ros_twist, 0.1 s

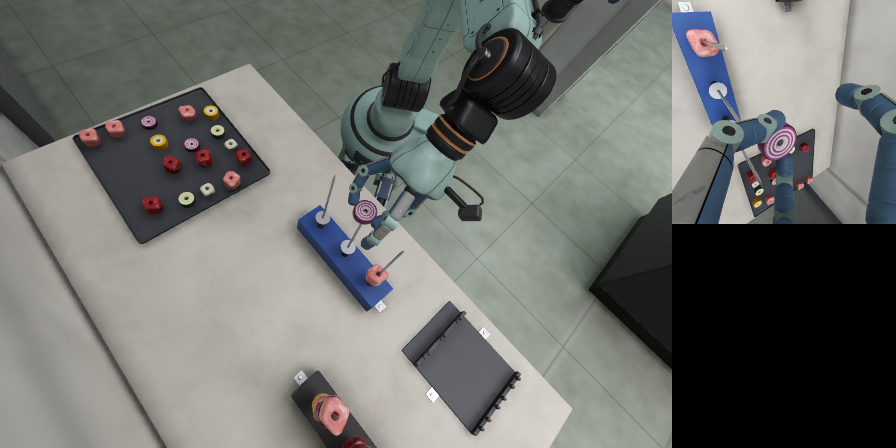R 528 10 311, 46 -26 -85, 32 -84 44, 58, tips 0 -7 147, 50 29 147, -39 23 147. Base. Camera 773 -45 743, -44 0 -90, -32 93 16

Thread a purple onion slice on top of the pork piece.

twist: {linear: {x: 0.010, y: 0.164, z: -0.022}, angular: {x: -0.04, y: -0.09, z: 0.00}}
gripper: {position: 0.043}
thumb: {thumb_x: 0.000, thumb_y: 0.000, thumb_z: 0.000}
index: {index_x: 0.000, index_y: 0.000, index_z: 0.000}
middle: {middle_x: 0.000, middle_y: 0.000, middle_z: 0.000}
cmd_vel: {linear: {x: 0.000, y: 0.000}, angular: {z: 0.00}}
